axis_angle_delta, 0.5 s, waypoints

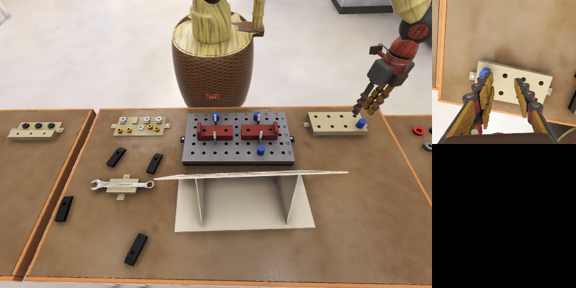R 397 525 139, 0 -1 -100, 26 -97 1, 35. Base. Camera 958 61 709, -59 -4 -81, -2 100 -4

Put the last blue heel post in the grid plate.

position: -1.2 4.0 -2.8; rotation: 1.00 0.06 0.00 0.6
base: 0.0 0.0 0.0
